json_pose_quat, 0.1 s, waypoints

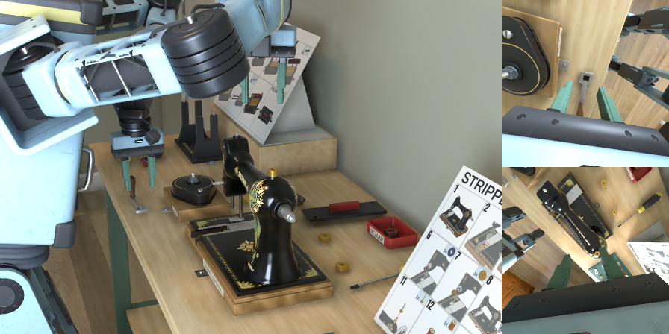R 385 -259 351, 0 0 -100, 90 -43 0, 50. L 221 104 70, 1 0 -100, -100 -2 -1, 44. Base. Camera -41 -1455 696, 30 89 -35, 95 -32 0
{"right": {"position": [0.385, -0.259, 0.351], "rotation": [0.001, -0.845, -0.535, 0.002], "gripper": 0.050}, "left": {"position": [0.221, 0.104, 0.070], "rotation": [0.002, -0.715, 0.699, -0.004], "gripper": 0.044}, "base": [0.000, 0.000, 0.000]}

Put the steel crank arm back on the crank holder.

{"right": {"position": [0.385, -0.258, 0.351], "rotation": [0.000, -0.846, -0.533, 0.002]}, "left": {"position": [0.220, 0.103, 0.044], "rotation": [0.003, -0.713, 0.701, 0.000]}}
